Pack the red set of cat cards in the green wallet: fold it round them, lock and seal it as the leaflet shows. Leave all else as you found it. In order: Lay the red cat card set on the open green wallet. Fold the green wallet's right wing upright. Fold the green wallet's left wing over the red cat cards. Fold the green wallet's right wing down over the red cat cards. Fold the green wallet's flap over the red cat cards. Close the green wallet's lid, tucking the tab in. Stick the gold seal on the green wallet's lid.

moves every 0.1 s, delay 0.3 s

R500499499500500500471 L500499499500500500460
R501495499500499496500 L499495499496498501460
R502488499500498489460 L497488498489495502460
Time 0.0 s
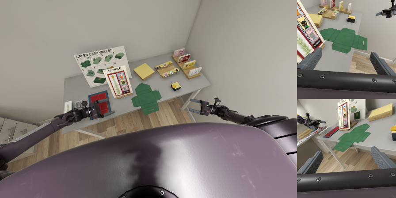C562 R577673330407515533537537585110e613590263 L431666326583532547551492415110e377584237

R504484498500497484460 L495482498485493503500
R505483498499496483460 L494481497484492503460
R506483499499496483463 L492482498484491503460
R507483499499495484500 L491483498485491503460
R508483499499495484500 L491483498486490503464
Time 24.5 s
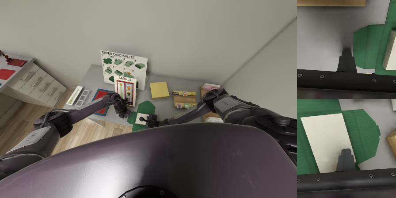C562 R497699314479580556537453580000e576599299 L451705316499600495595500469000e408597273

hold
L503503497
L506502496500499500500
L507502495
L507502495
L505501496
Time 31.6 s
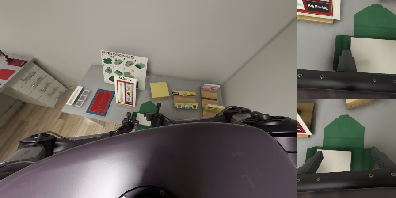C562 R506683316488584553598519491110e594604278 L470697312512577563598500481000e396602252

R500500499500500500500
hold
hold
hold
hold
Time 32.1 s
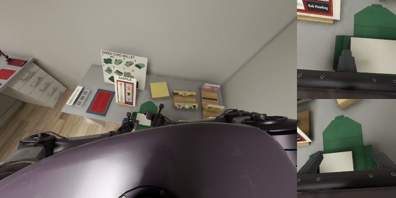C562 R507684316489584553595524481110e594604276 L470697312512577563598500481000e396602252

R501499499
R501500499
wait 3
R498499499500500501460 L501492499
R495499498501500502460 L499484500
R492499497501500503460 L487482502
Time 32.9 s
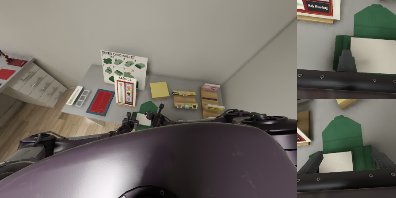C562 R507684316489584553595524481110e594604276 L470697312512577563598500481000e396602252

R490500497501500503500 L474486503
R489503497501500503460 L469497504
R489505497501500504460 L471508504
R489507497501500504460 L482514502500499500500
R490510497501499504460 L495514500
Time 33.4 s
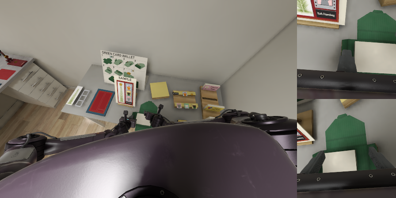C562 R503684315485583554594529481086e592606277 L463690313512577563598500481000e388595250

R492512497500499504460 L501512499
R494513497500500503460 L502511499
R495514498501500502460 L501509499
R496514498501500502466 L500507499
R498514498500500501500 L500504499
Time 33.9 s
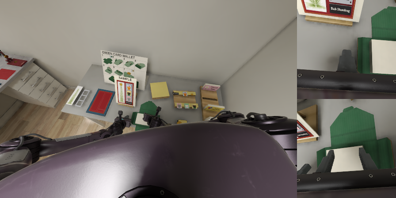C562 R497690314479581555592536482041e588609275 L457697314512577563598500481000e390597249

R500513499
R500511499
R501509499
R501506499
R502505499
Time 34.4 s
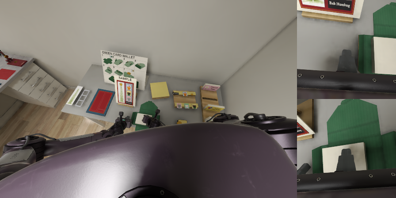C562 R496698314478580555591537482000e585611274 L457700314512577563598500481000e391598249

R504505499
R508505498
R512505498
R516505497
R517505496
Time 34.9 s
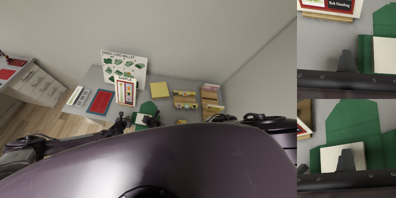C562 R496699314477580556591539483000e585611274 L457700314512577563598500481000e391598250

R516505496
R512505497
hold
R505507498
R504508498
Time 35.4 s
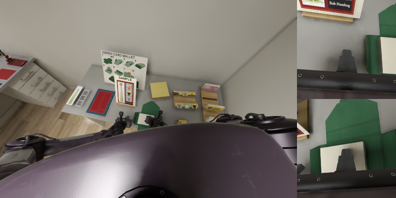C562 R501699313476580556591539483000e589609274 L457700314512577563598500481000e391598250

hold
hold
hold
hold
L501499501
hold
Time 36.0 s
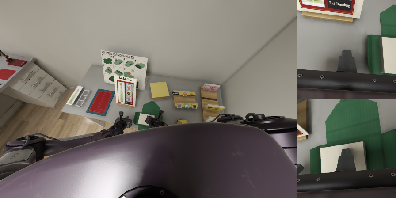C562 R501699314477579556591539483000e589609274 L456700314512577563598500481000e391598250

hold
hold
L505493500498500494500
L512486501495501488500
L519484504493501485500
L525486506493500484500
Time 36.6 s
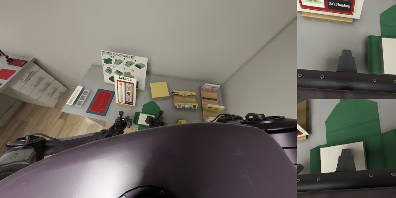C562 R501699314477579556590539483000e589609274 L457699315515577562598496481000e390597250

L528492507493500484500
L528498506493501485500
L523510502496501490500e511508510
R504507498 L517520498
R504506498 L512520497
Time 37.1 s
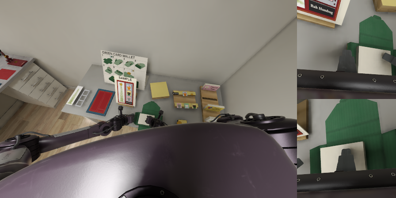C562 R502699314477579556591539483000e589609274 L470694318538577552592465483000e390596252

L508516498
R504505498 L505511499
R505505498 L502507498
R507505498 L501503499
R510505497 L501503499
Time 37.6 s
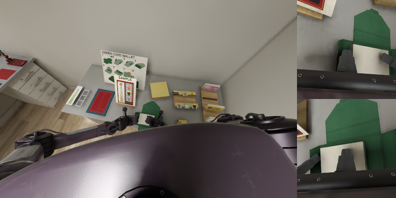C562 R502699313477580556591539483000e589609274 L476703317541576551591462483000e396601254

R514505497
R515505497
R514505497
R512505497
R510505497
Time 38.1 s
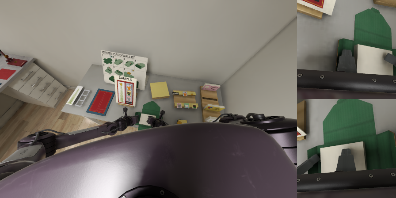C562 R505699313477580556591538483000e592608273 L476703318541576551591462483000e397602254

R507505498 L501501499
R504506499 L499496499
R504507499 L496488499500500501500
R504508499 L490480502502499506500
R504509499 L484478502505499512500
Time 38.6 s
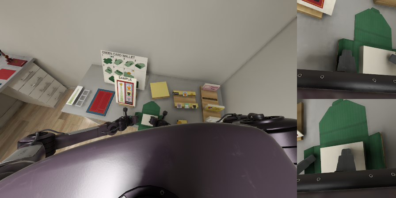C562 R508699312477580556591539483000e594606273 L476703317541576551591462483000e396601254

R504510499 L481484498506500515500
R504511499 L481493493507500516500
R504512499 L481501491507499516500
L482508490506499515500
L489510494504499510500
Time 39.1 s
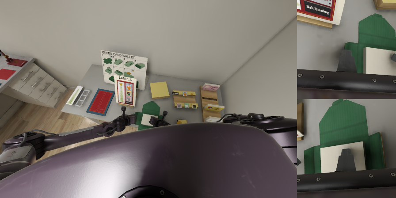C562 R508699313476579556590539483000e594606273 L468694317524578558597484481000e391597253

L496510498
L500509500
L501508500
L501505500
hold
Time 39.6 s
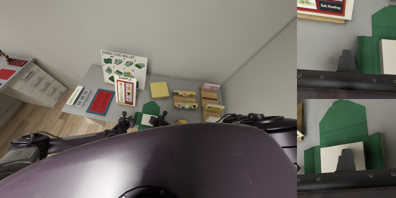C562 R508699313476579556590539483000e594607273 L462699314511577563598500482000e393600253

hold
hold
L509499500502500508500
L517499499503500515500
L517501498503500517500
L510503498502500514500
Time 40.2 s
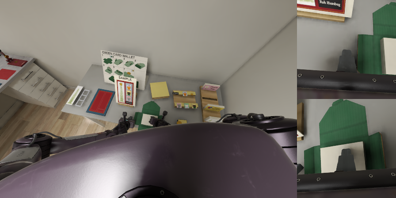C562 R508699313477579556590539483000e594606273 L462700314510577563598502482000e396602254

L509506498500501503500
L507507499498500492500
L506506499497500486500
L505505499497500485500
L503503499498500489500
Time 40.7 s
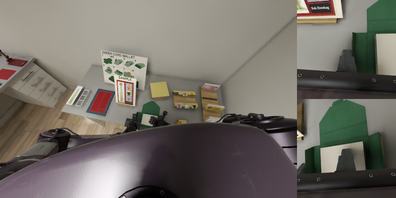C562 R508699313476579556590539483000e593607273 L469701313497575566596520482000e404606257

L502500500499500494500
L504496500499501496500
L505493499
L505494499500500498500
hold
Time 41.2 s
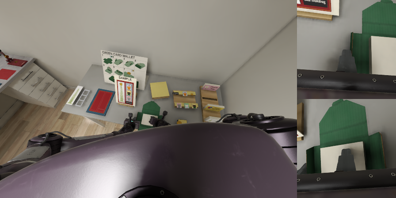C562 R508699313477579556590539483000e594606273 L471701313511577563598501482000e399604254

hold
L507496499500501500500
L510493498
L513492498501501500500
L514494498
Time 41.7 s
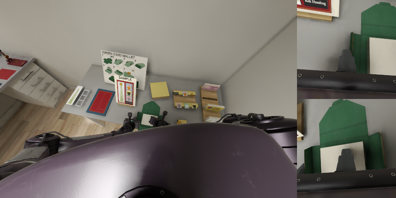C562 R508699313477579556590539483000e594606273 L471700313511577563599499483000e399604254

L515495498
L516496497
L512497498
L510499499
L506500499
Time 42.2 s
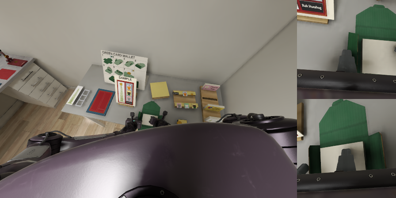C562 R508699313477579556590539483000e594607273 L477696312511577563598501482000e401605255

hold
hold
hold
hold
hold
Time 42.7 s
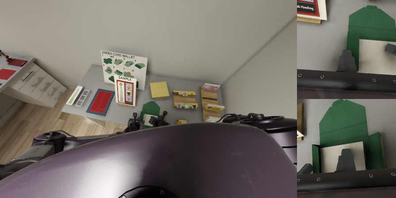C562 R508699313476579556590539483000e593607273 L480696311511576563598500482000e402606255

L499501501
hold
hold
hold
L502501500
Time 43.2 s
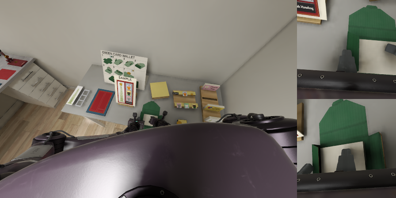C562 R508699313477579556590539483000e593607273 L480696311512576563598500482000e402606255

L504502499
R504509499 L506503499
R504504499499499498522 L505504499
R504492499
R504478499499500499540 L500503500
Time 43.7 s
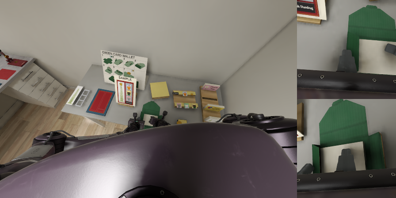C562 R508699313477579556590539483000e593607273 L481696311512576564598500482000e403606256

R500467500499501500540
R501468499500500499540
R504477501500500497540
R508487503499500495540
R512493504499500495540
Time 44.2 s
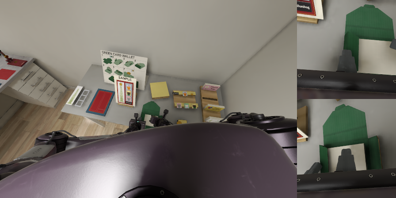C562 R509688312478580555591537482012e598602274 L482696310512577563598500482000e404607255

R514496504499499494540
R514500505499499494540
R513503505499500495533
R508502502
R502500500500500499500
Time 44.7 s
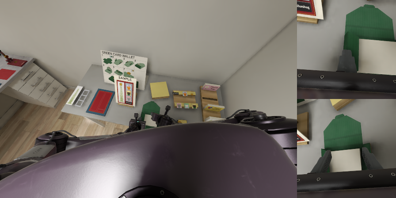C562 R515683314485583554594528483084e602598275 L482696310512577563598500482000e404607255

R500500499500500499500
hold
R499500499
hold
hold
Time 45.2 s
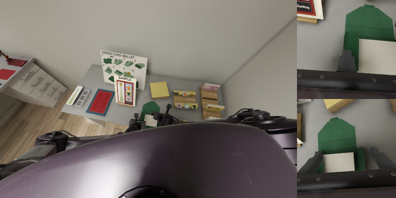C562 R518684315488584553595524482110e603597275 L482696310512577563598500482000e404607255

hold
R499500500
hold
R499500499
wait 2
R496514498498500501500
R492526498495500501500 L497503501
R490521499494499501500
R489509500493498501500
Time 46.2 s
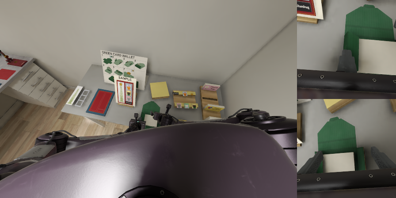C562 R517684315488584553595525482110e602599274 L482696310512576563598500482000e404607255

R488501501493498501500
R487498502494499501500
R487499502494499499500
R486502502493498497500
R486505502492498496500
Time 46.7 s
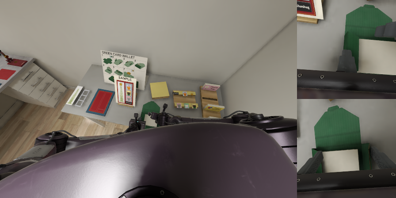C562 R512692316485590542595524482110e598603273 L482696310512576563598500482000e404607255

R488508502492499495500
R491510501493499494500
R493510501493499493500
R494509500492499492500
R495509500492499493500 L498502501
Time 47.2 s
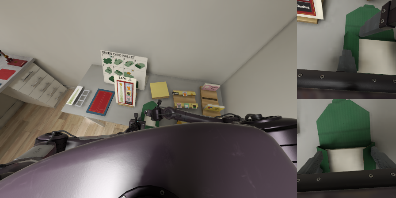C562 R505694317491595529597515481110e586611271 L482696310512576563598500482000e404607255

R497508500495500496500 L498496501
R500506499499500498500 L498489501499499500510
R502504499500500499500 L499482502496495495507
L497480502492491491509
L497481496491489489500
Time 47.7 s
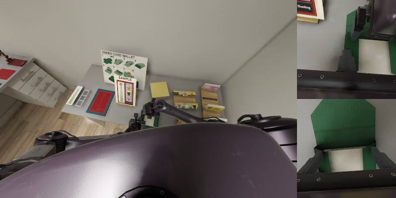C562 R503698317503599517598501481109e575617270 L482695310512577563598500482000e403606254

L497484488491488489512
L498489481491488490500
L500494478490488491504
L501498477490487491500
L501500477490487492504
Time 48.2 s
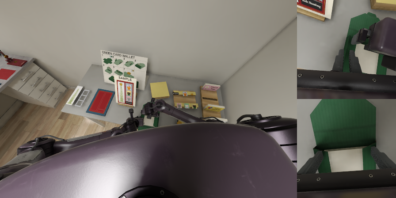C562 R502698317504599516598500481109e574617270 L480685308515583553598481502012e395604245

L502501477490487493500
L502503478490486494505
L502504478490485494500
L502504478491485495500
L501505479491485496500
